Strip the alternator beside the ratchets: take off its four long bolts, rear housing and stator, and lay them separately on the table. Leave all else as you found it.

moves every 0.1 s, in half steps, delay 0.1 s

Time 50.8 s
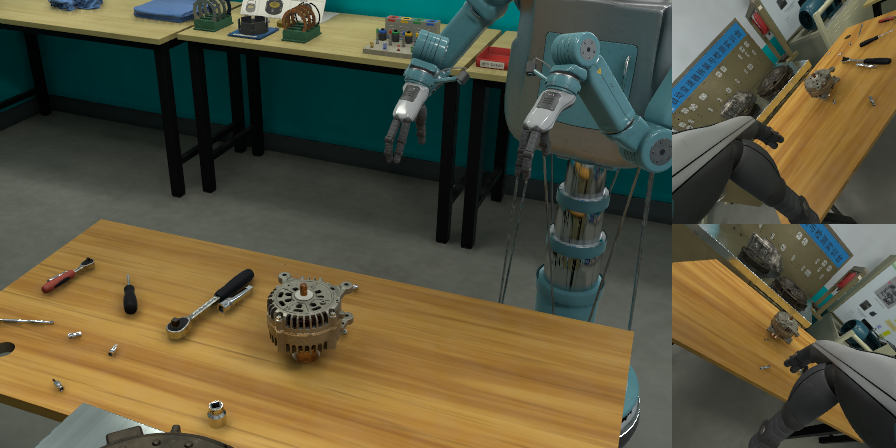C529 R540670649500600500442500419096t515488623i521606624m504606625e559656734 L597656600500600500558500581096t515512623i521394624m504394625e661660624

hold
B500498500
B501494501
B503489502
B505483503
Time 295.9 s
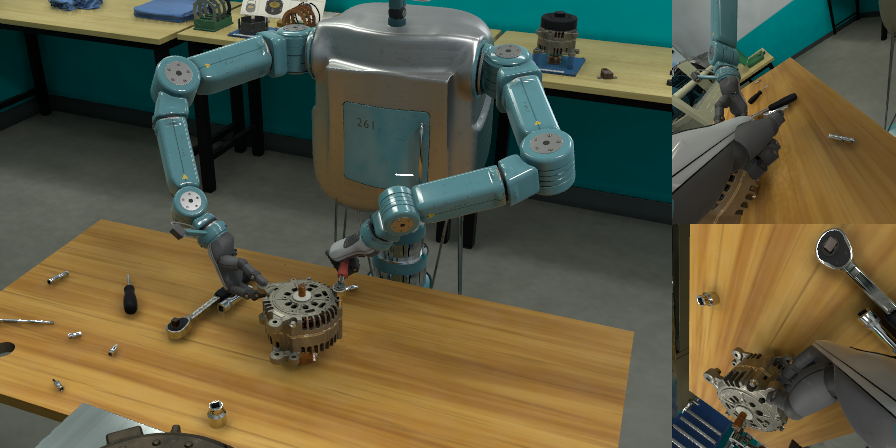C529 R466704565583501444499600500004t521536623i521555625m506554624e417632647 L508712579509599514597495478000t554400578i524457556m505460553e595644572

L532504497500536496500
R506500496 L554502483499556497500
R504500495 L569502468498572499500
R505500494t503544472i498470483m499488493 L566502460500576500500
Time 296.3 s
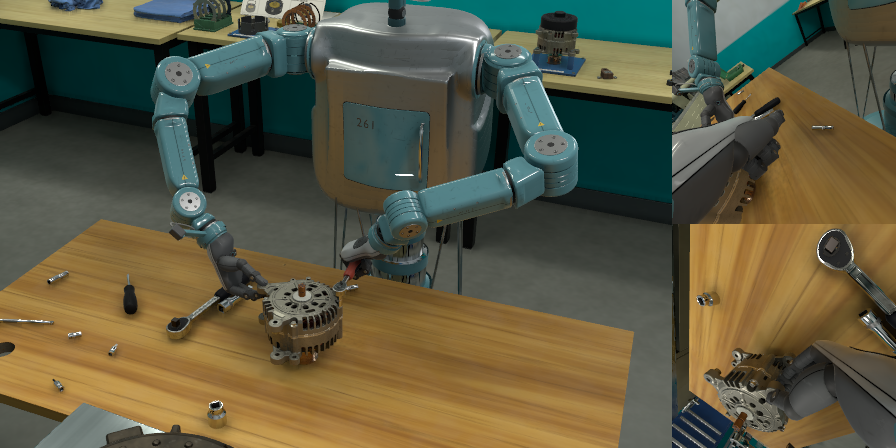C529 R465704565583501444499600500004t521536623i521555625m506554623e417632647 L516712576512599510588494453000t554400578i524457557m505460553e597645572

R505500494 L555502455501572498500
R504500495 L544502452501568498500e451494496
L538500445502568496500
L531500441502566496500
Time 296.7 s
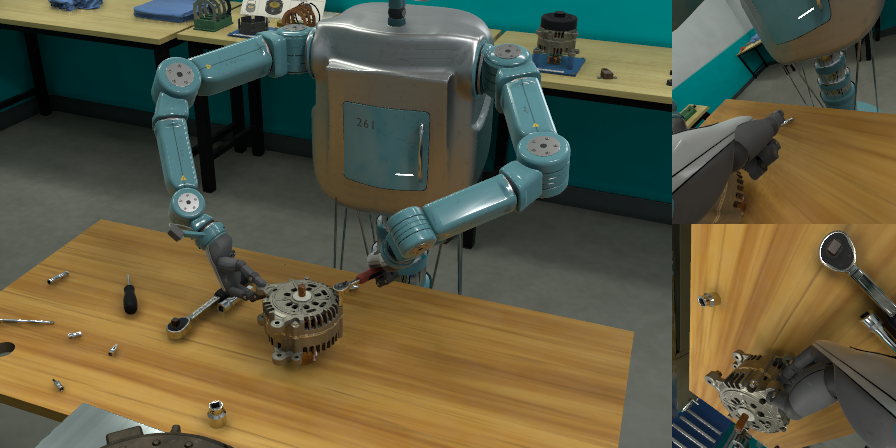C529 R465704564583501445499600500004t521536623i521555625m506553623e417632646 L528712566515599503555494417000t554400578i524457556m505460553e593646572

L523502438501566498500
L513502436501566498500
L509500441502560496500
R507500499 L503498479502524496500
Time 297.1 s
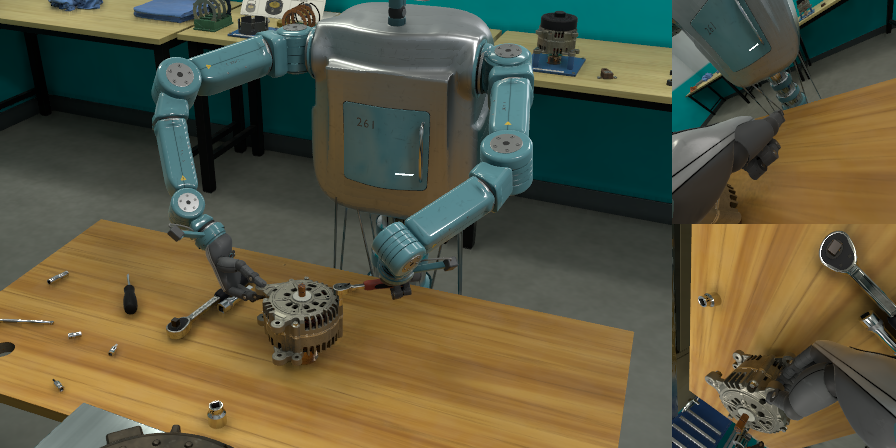C529 R465704564583501445499600500004t521536623i521555625m506553623e418632646 L532712552515599497513495401000t554400578i524457556m505460553e577645573

L498500519499486497500
L493502545498460499500e571498484
L486502555498448499500
L478500563501442498500
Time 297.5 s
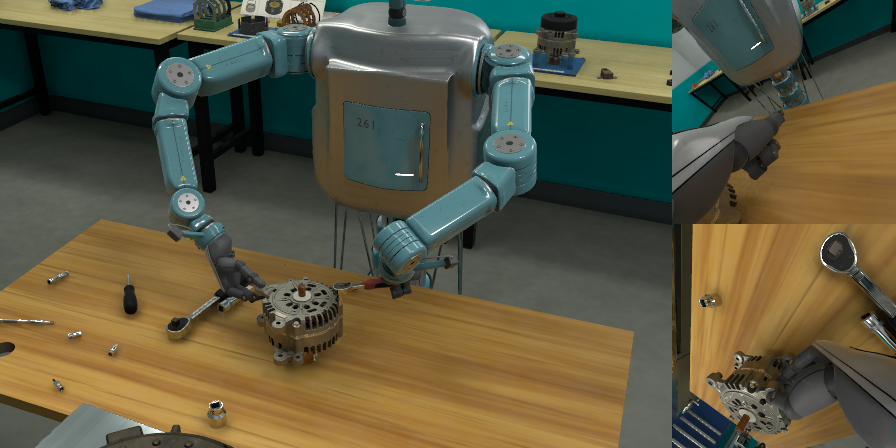C529 R465704563583501445499600500004t521536623i521555625m507553623e417632646 L532712556515599498525494403000t554400578i524457556m505460553e579645573

L473500560501440498500
L466502555500440500500
L459502552500438500500e539498500
L453502547501438498500
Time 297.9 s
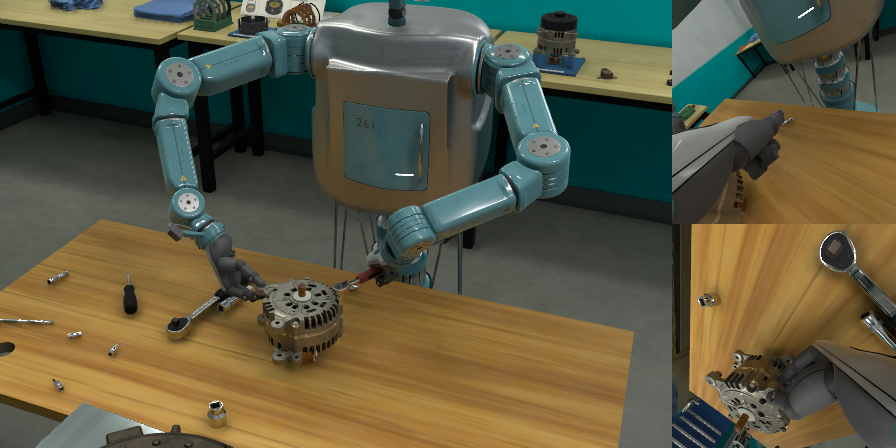C529 R465704564583501445499600500004t521536623i521555625m507553623e417632646 L526712569514599504564493424000t554400578i524457556m505460553e593646572

L449502541501440498500
L445504534500440500500
L441504528500440500500
L441504519500442500500
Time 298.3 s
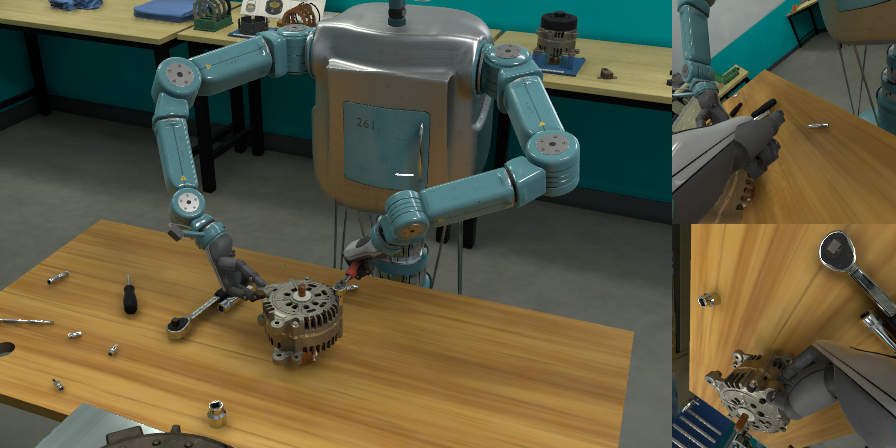C529 R465704564583501444499600500004t521536623i521555625m507553623e417632646 L514712577511599509591493460000t554400578i524457556m505460553e598645572

L441504513501444498500e469486495
L448504507501452498500e465486495
L462506502500466500500e473492497
L506504496500506500500
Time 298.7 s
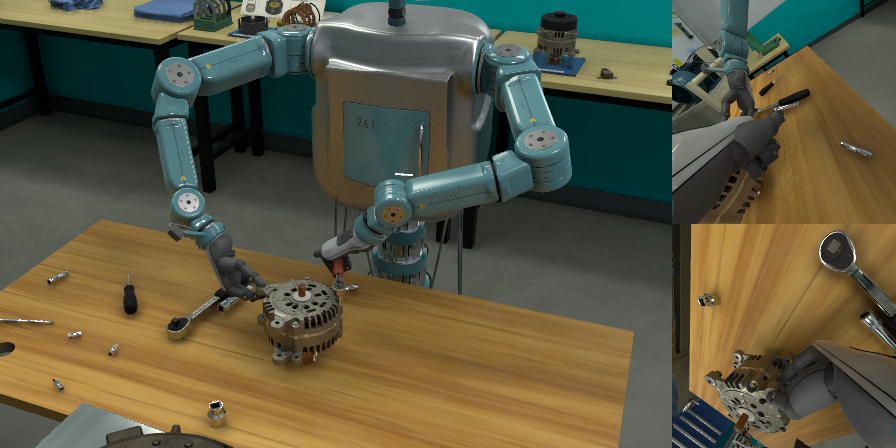C529 R465704564583501444499600500004t521536623i521555625m507553623e417632646 L503712580507599513600494497000t554400578i524457556m505460553e593643572

L548504491501546498500
Rt504545472m498489494 L573502478502572496500e529526509
L579502470502582496500e520530509
L582502454503592497500
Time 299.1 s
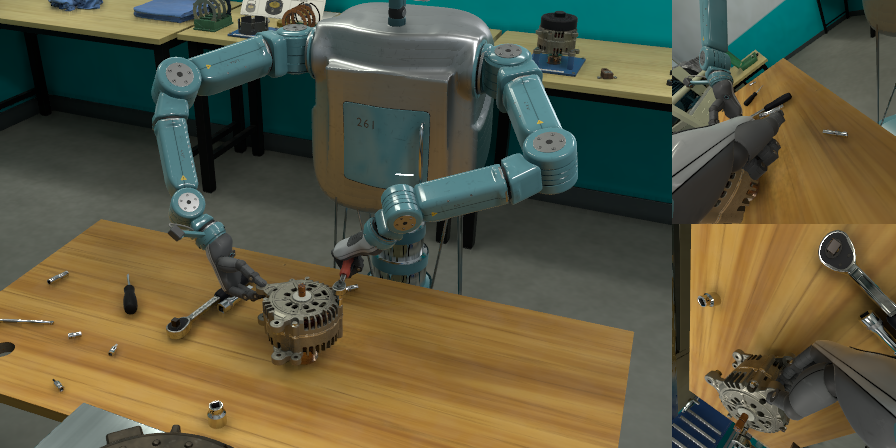C529 R465704564583501445499600500003t521536623i521555625m504553623e417632646 L513712578511599510594493466000t554400578i524457556m505460553e597644572

L582502436503602497500
Rm501501501 L573502416503608497500
Rm500503502 L557502407504606495500e396488497
L538502412504594495500e376484503
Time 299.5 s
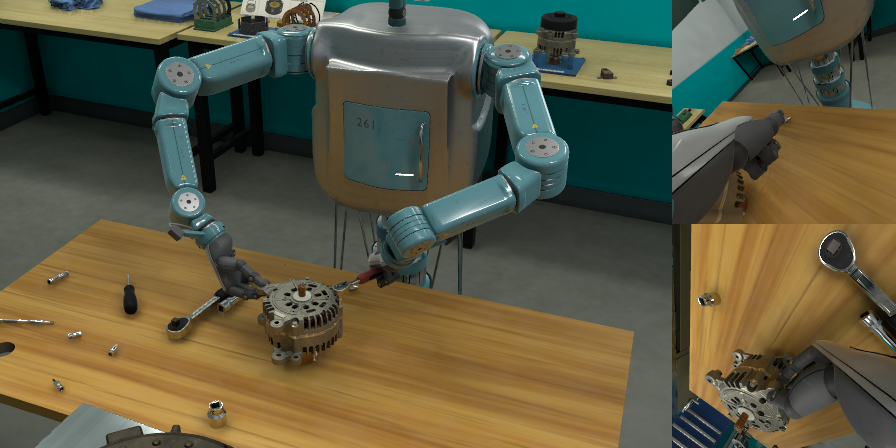C529 R465704564583501445499600500000t521537623i521555625m505545619e417632647 L529712564514599501549493413000t554400578i524457556m505460553e593647572

L520502421504580495500e369490518
L508502444502558496500e388498524
L503502473502530496500e435500517
Rt504544471i498469482m500503502 Le474502508
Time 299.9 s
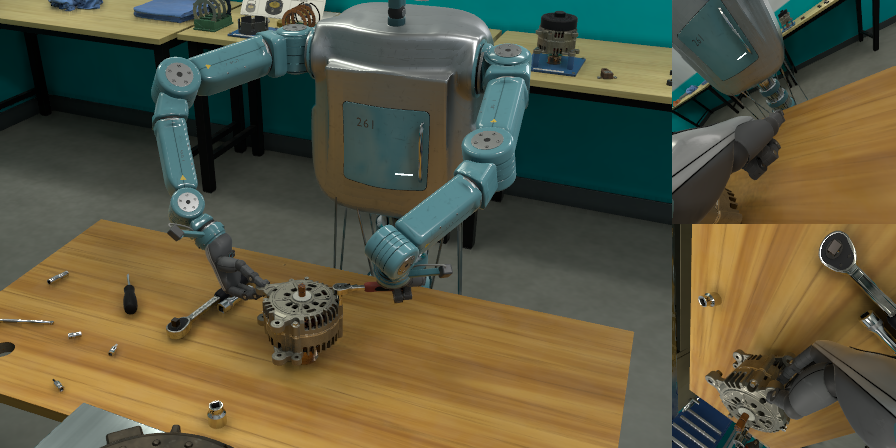C529 R465704564583501445499600500000t521537623i521556625m504545619e417632646 L532712549514599495502495400000t554400578i524457556m505460553e570644575

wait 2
Rm500504503
Rt504541475i498472485m500506504
Rt503538479i498474487m500507505
Rt503535480i498475487m500508505
Rt502534482i498476488m499509505
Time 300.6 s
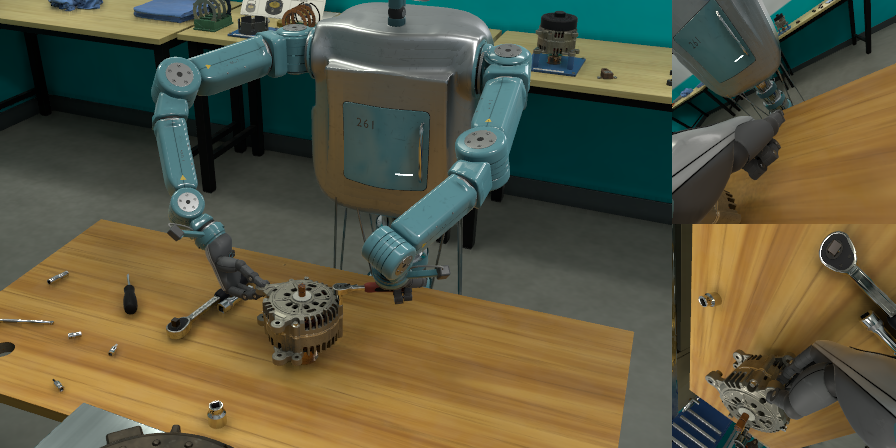C529 R465704564583501445499600500000t521537623i521556625m505545619e417632646 L533711549515599495501494400000t554400578i524457556m505460553e567644575

Rt502533483i498477489
Rt501532484i498479490m500496497
Rt501531485i498480491
L501502513501490498500
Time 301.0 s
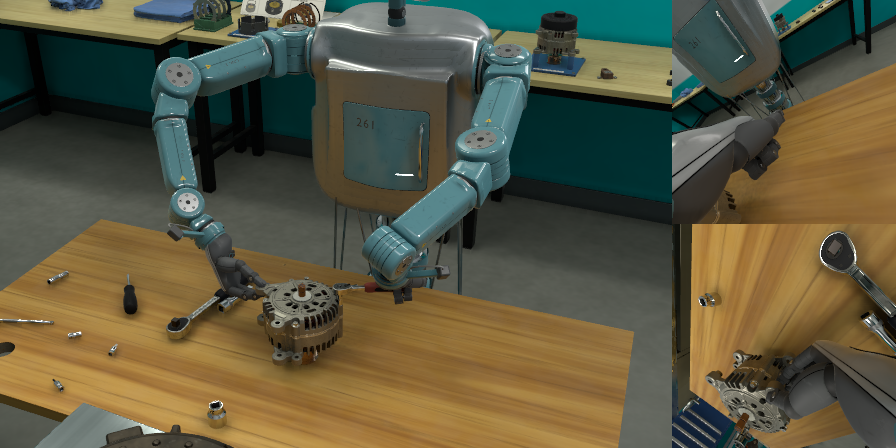C529 R465704564583501445499600500002t521536624i522555625m504550622e417632646 L533711549515599495501494400000t554400578i524457556m505460553e567644575

Rt500530485m500499499 L496504538500468500500
L491504559500446500500
Ri494482492m500501501 L477504580500424500500e602506487
L460504589501408498500e596504495
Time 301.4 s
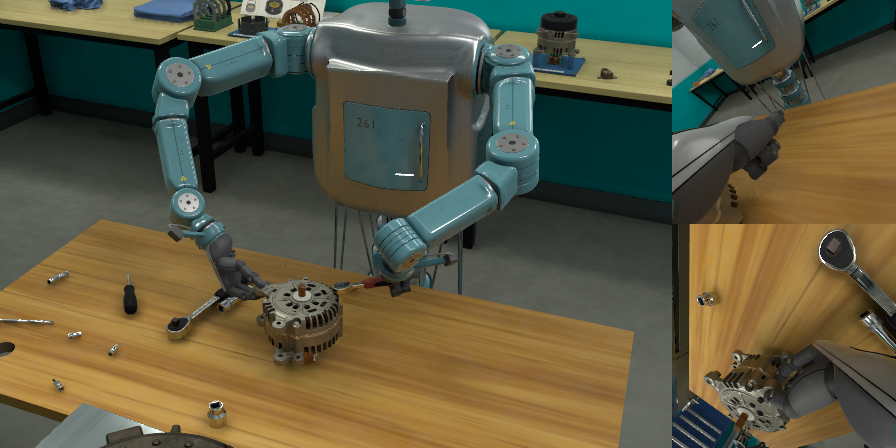C529 R465704564583500445500600500001t525535624i526555625m504548620e417633646 L531712558515599497528493404000t554400578i524457556m505460553e580645573

L439504591503398499500e576504501
L423506579502396501500e548502502
L416508559500402500500
L417506539501412498500
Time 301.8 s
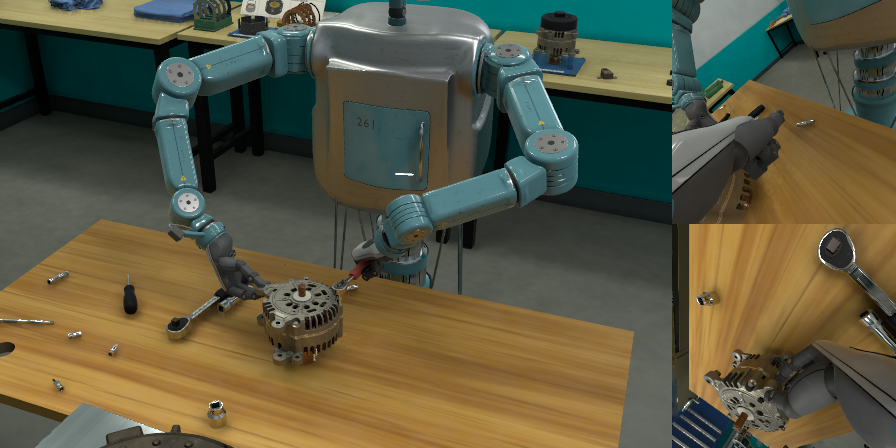C529 R465704564583500445500600500001t524536624i525555625m504548621e417633647 L518712576512599507585493448000t554400578i524457556m505460553e597645572

L419506525502420501500
L427506511502430501500
L466508502501468498500e473490497
L520506496501520498500
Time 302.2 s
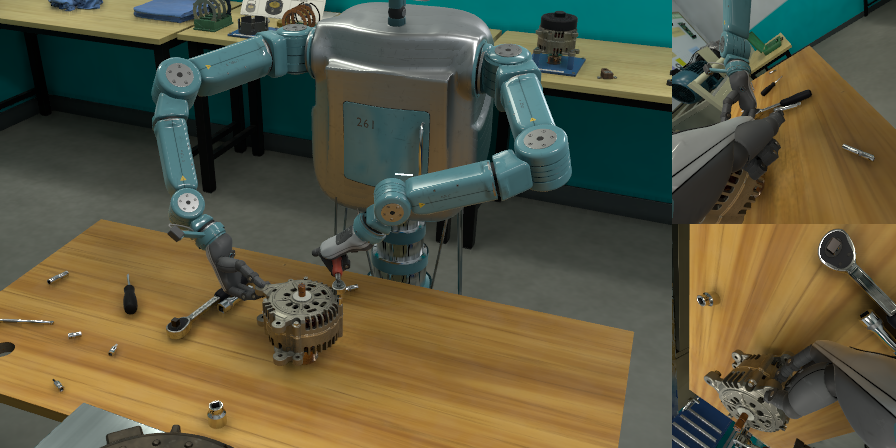C529 R465704564583500445500600500001t524535624i525555625m504548621e417633647 L502712581506599513600494499000t554400578i524457556m505460553e593642571

L563506487501560498500
L582506473502580496500e531534509
L586506460503590497500
L585506444503598497500
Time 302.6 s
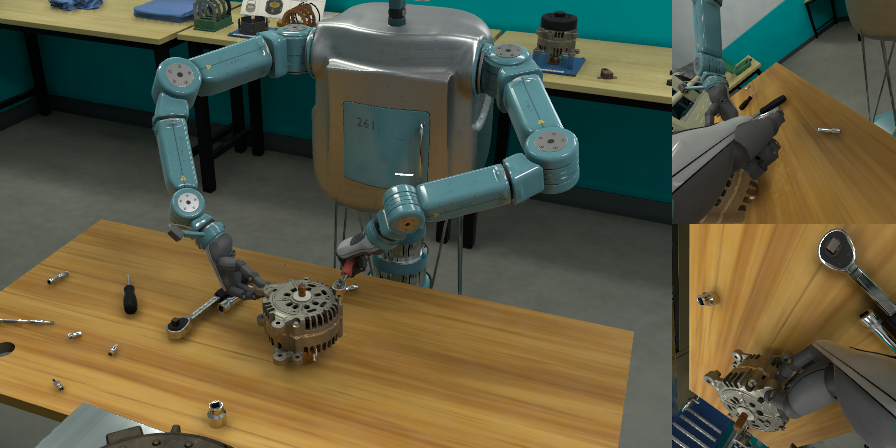C529 R465704564583500445500600500001t524535624i525555625m504548621e417633647 L515711578511599509591493459000t554400578i524457556m505460553e597644572

L580504424504606495500
L567504410504608495500
L547504405504602495500
L527504416502586495500
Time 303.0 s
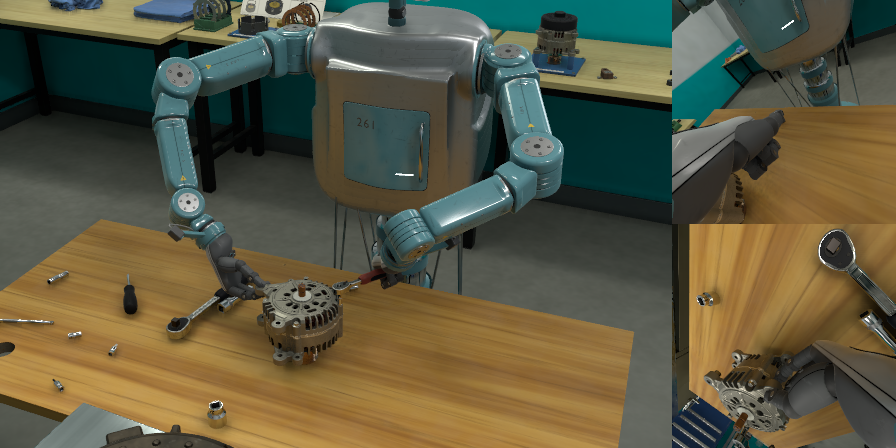C529 R465704564583500445500600500001t524535624i525555625m504548621e417633647 L530711561514599500540494409000t554400578i524457556m505460553e590646572

L511504441502560495500
L501504494502510496500e474494504
L492506542499462497500
L480504574499428497500
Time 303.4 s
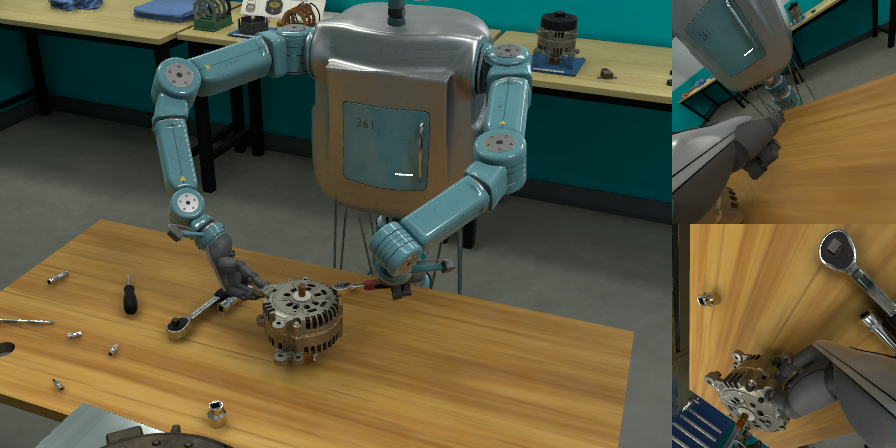C529 R465704564583500445500600500001t524536624i525555625m504548621e417632646 L532711554515599497516494401000t554400578i524457556m505460553e575645574

Rt499530486 L462506590499408497500e598510496
L440506589501398498500e581506501
L425506580501396498500e549502502
L418508560501402498500e518498499
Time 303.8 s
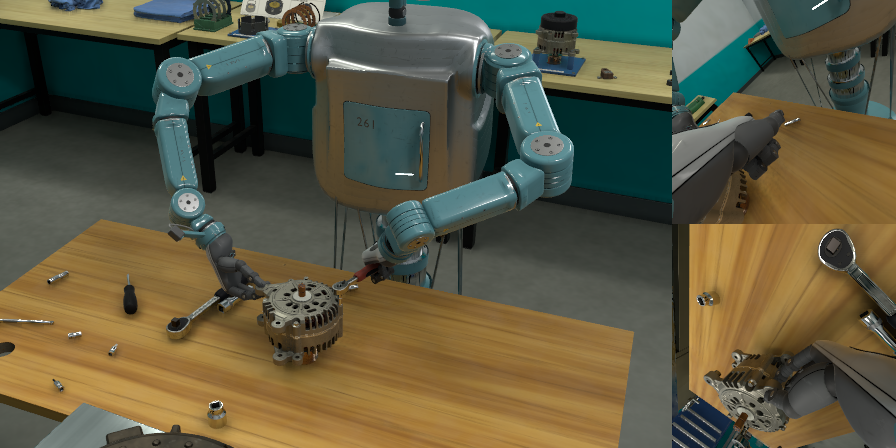C529 R465704564583500445500600500001t525536624i525555625m504548621e417633647 L523711572514599505574493433000t554400578i524457556m505460553e595646572

L416510541500410500500e490492498
L419510525500420500500e471488496
L426508513502430501500
L466508502501468498500
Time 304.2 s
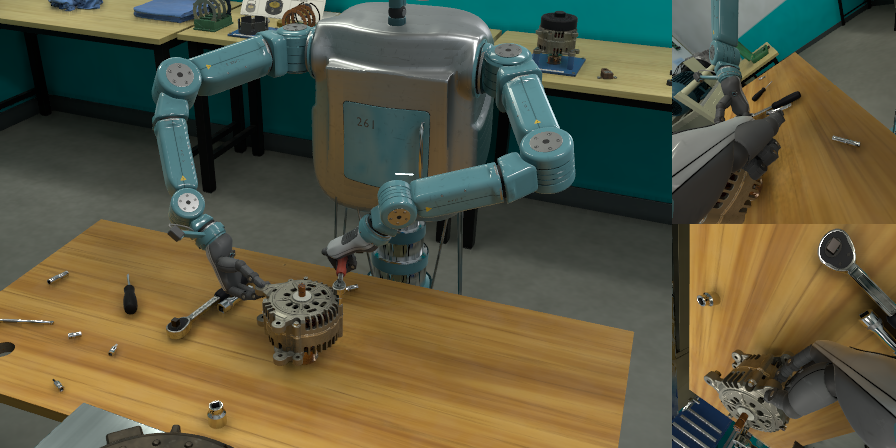C529 R465704564583500445500600500001t525536624i525555625m504548621e417633647 L505711580507599512599494490000t554400578i524457556m505460553e595644572

L521508496502520496500
L565508487502560496500
L581506475502580496500e527526508
L585506462502590496500
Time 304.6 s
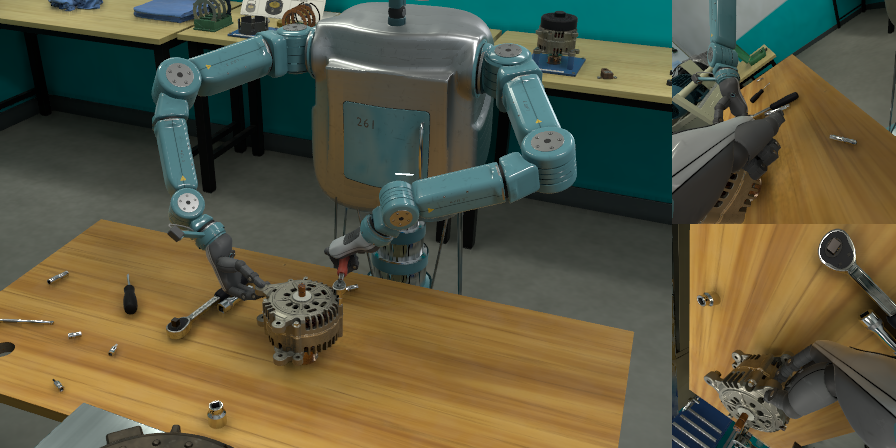C529 R465704564583500445500600500001t525536624i525555625m504548621e417633647 L510711579509599510596494474000t554400578i524457556m505460553e596644572

L587506443503600497500
L580504424504606495500
L564504411504608495500
L546504407504602495500
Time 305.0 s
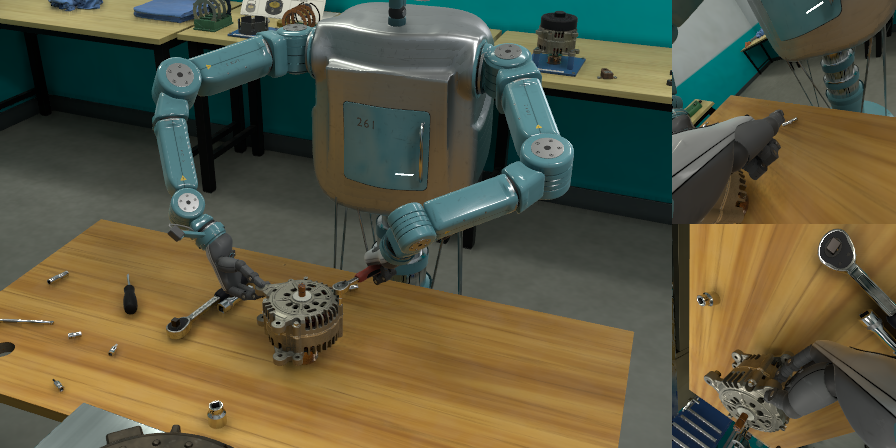C529 R465704564583500445500600500001t525536624i525555625m504548621e417633647 L527711566514599502557494418000t554400578i524457556m505460554e595647573

L527502416502586495500
L511502441502560495500
L501502494500510496500
L492502542500462496500e555500490
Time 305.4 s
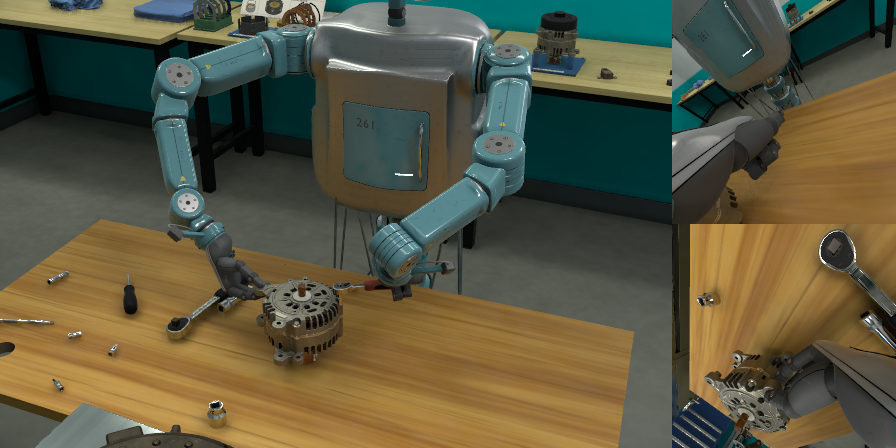C529 R465704564583500445500600500001t525536624i525555625m504548621e417633647 L532712552514599496509495401000t554400578i524457556m505460553e574646574

L479504576499428497500e595504488
L459502591501408498500e598506496
L439504591501398498500
L424504577501396498500
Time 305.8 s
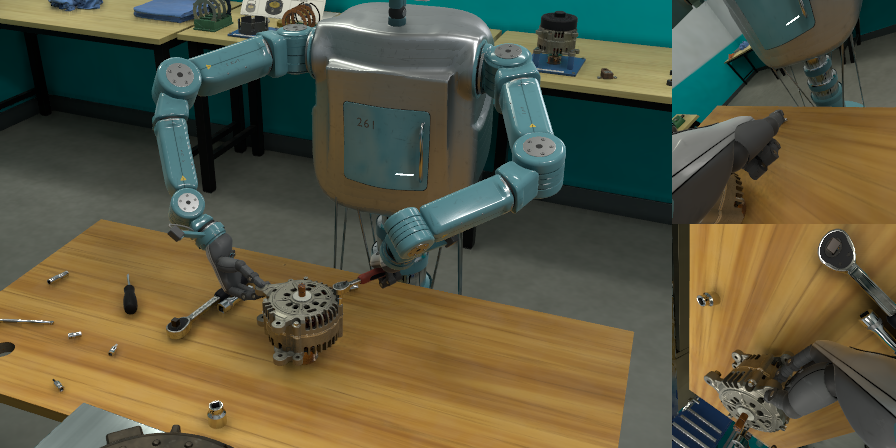C529 R465704564583500445500600500001t525536624i525555625m504548621e417633647 L526712568515599502560493420000t554400578i524457556m505460554e591646572

Rt500530485i494481491 L416506559500402500500
L416506541502412501500
L421504524503422499500e469488495
L425506510501430498500
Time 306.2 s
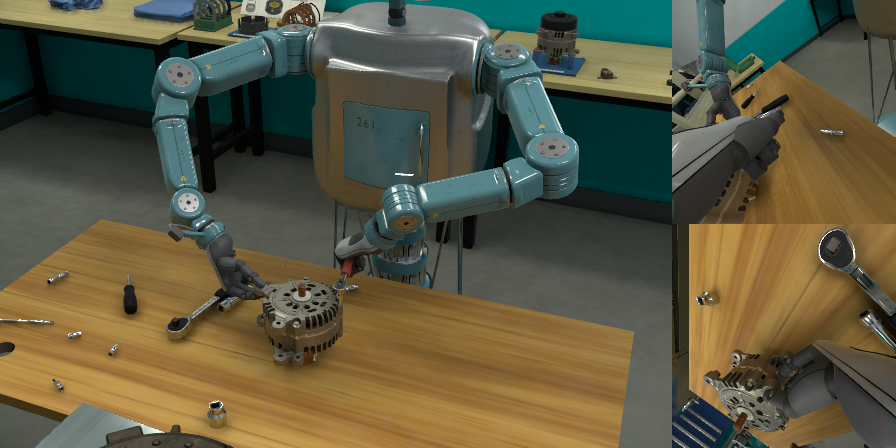C529 R465704564583500445500600500001t526535624i527555625m504548621e417633647 L509712580509599511597494476000t554400578i524457556m505460553e598647573

L462506501501466498500
L520506496501520498500
L563506487501560498500
L582504473503580497500
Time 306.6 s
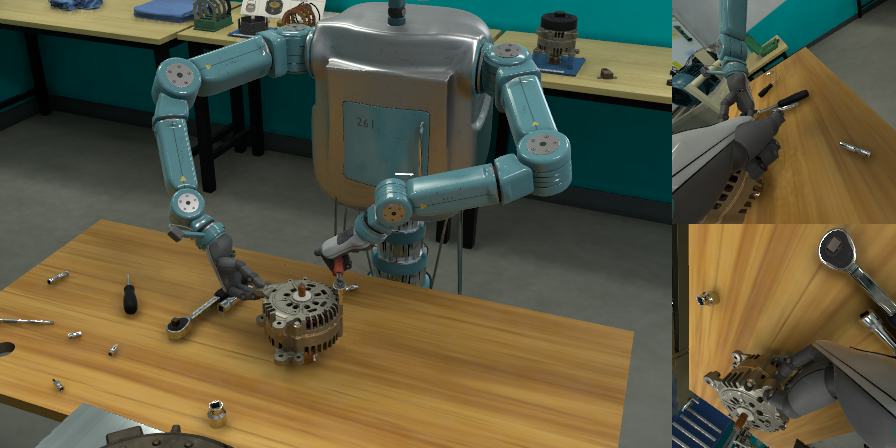C529 R465704564583500445500600500001t526535624i527554625m504548621e418633646 L506712580508599511599494487000t554400578i524457556m505460553e594645572

L586502460504590495500
L585502442504598495500
L577504425503604497500
L563500408504608495500e410492495
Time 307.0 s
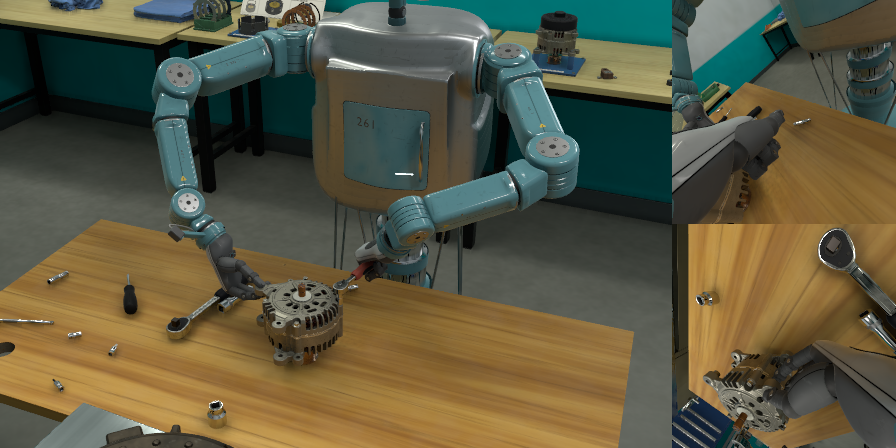C529 R465704564583500445500600501001t526535624i527554625m504548621e417633647 L524712571514599504571493430000t554400578i524457556m505460554e597647573

L545502404504602495500e382486499
L525500415504586495500e373488509
L509500441504560495500
L500500491502510495500
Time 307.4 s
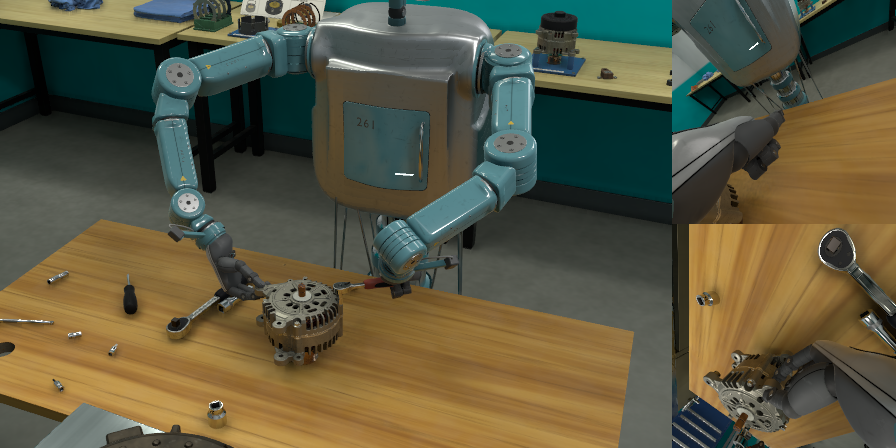C529 R465704564583500445500600500001t526535624i527554625m504548621e417633647 L532712553514599496514494401000t554400578i524457556m505460553e579645573

L492500542500462496500
L476502577499426497500
L457502590501406498500e596508497
L438502588501398498500e574504501
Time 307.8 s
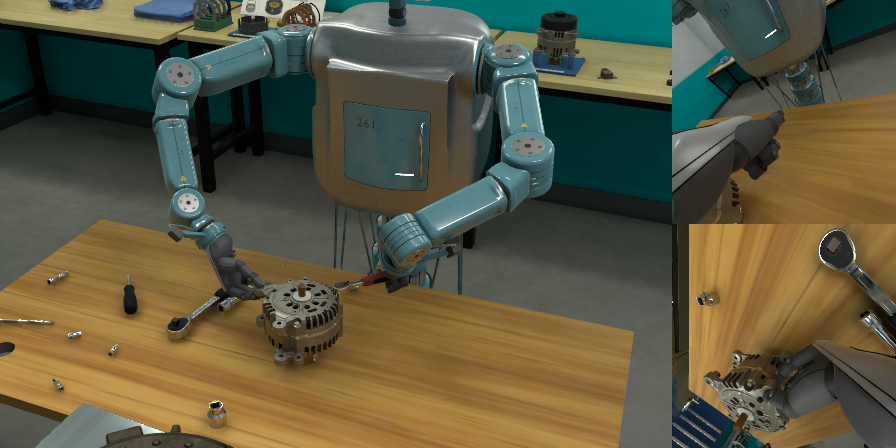C529 R465704564583500445500600501001t526535624i527554625m504548621e417633647 L530712563515599499544493410000t554400578i524457556m505460553e586646572

L422502577503396499500e545500503
L416504559503402499500e515498500
L414504540503410499500e488490497
Rt499531485 L418504522503420499500e469488495
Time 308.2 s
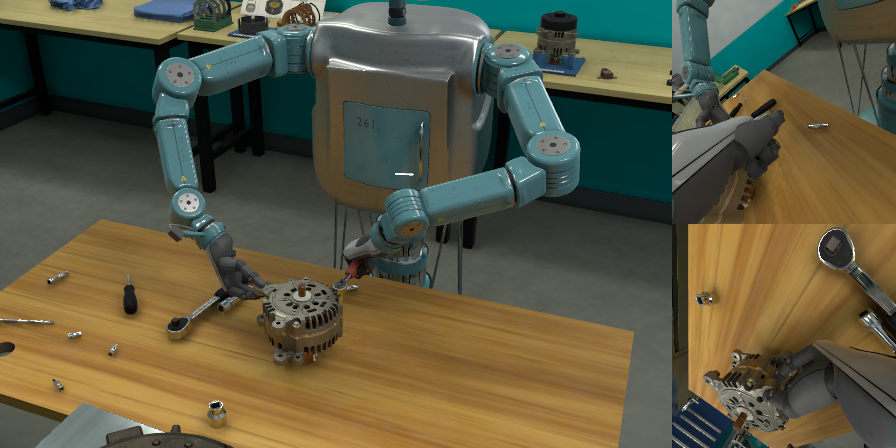C529 R465704565583500445500600501001t526535624i527554625m504548621e417633647 L514712578511599509592493462000t554400578i524457556m505460553e598646573

L423504509502428501500e459490495
L462504501502466501500e476494496
L520504496503520499500e507500499
L564504485502560496500e529508504
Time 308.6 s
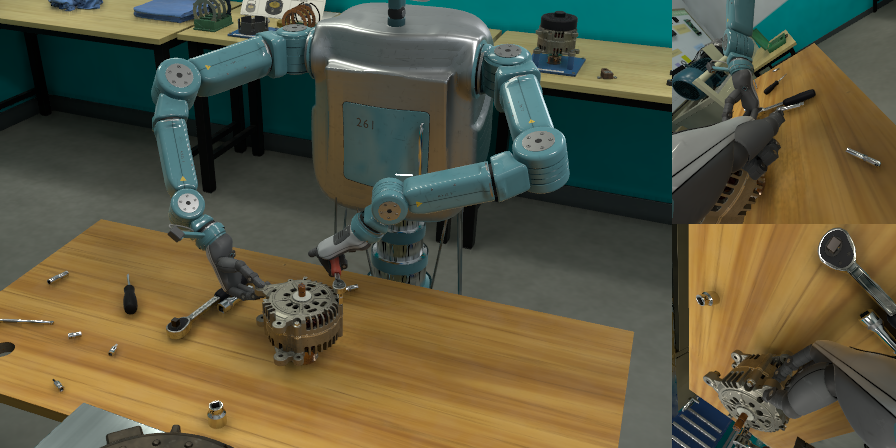C529 R465704564583500445500600500001t527535624i527554625m504548621e417633646 L502712581506599512600494497000t554400578i524457556m505460553e592643572

L582504473502580496500e528526510
L586502460503590497500e511530509
L585502442506598496500e481516503
L578502423506604496500e447502496
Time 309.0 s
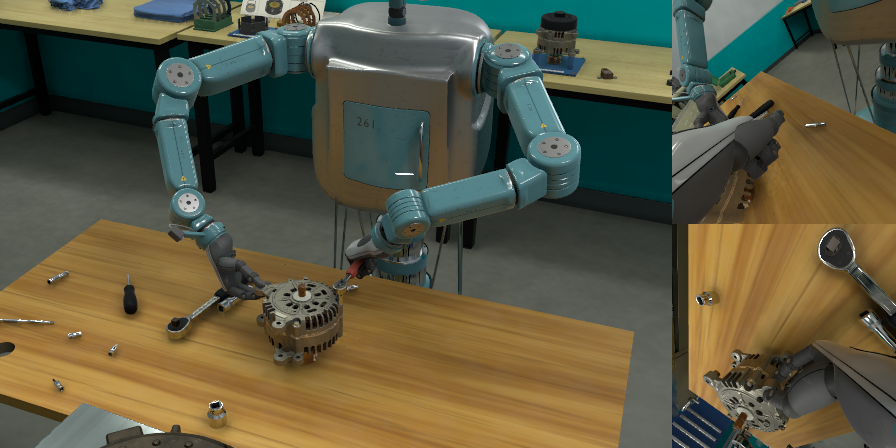C529 R465704564583500445500600500001t527535624i527554625m504548621e417633647 L519712575513599506583493444000t554400578i524457556m505460553e598647573

L566500407506608496500e412494496
L545502404504602495500e384486500
L525502415504586495500e371484510
L511500432502566495500e377490519
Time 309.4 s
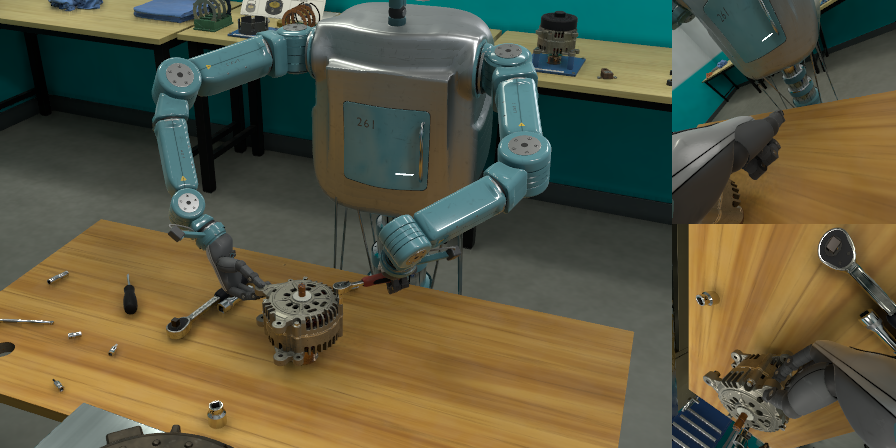C529 R465704564583500445500600500001t527535624i527554625m504548621e417633647 L532712557514599497525494403000t554400578i524457556m505460553e585646572

L504500462502538495500e417498518
hold
hold
hold
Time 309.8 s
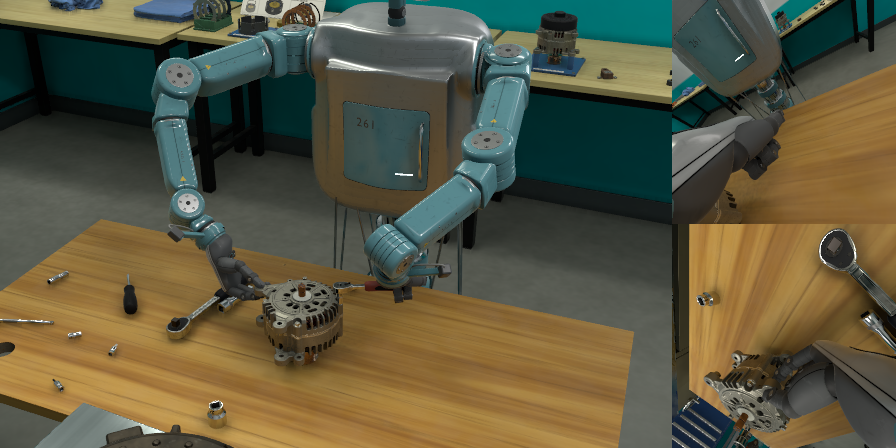C529 R465704564583500445500600500001t527535624i527554625m504548621e417633646 L533711550514599494502494400000t554400578i524457556m505460553e569644575

Rt500531485i492481491 L496504529501474498500
L492504556501448498500
L480502579501424498500e604508488
L462504590501408498500e599508494
